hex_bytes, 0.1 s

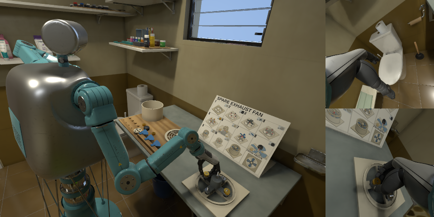R 224 579 565, 0 100 0, 99 0 -14, 24, tips 14 27 125, 24 66 125, 7 66 125. L -540 470 1222, 0 100 0, -28 0 -96, 96, tips 15 12 123, 21 -106 124, 4 -106 125. Base. Camera 627, 2 42 91, 100 -4 0

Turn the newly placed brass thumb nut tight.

80380180C7FC8005E5BF9800800800800800800800800800800800800800800800000800800800800800800800800800800800800
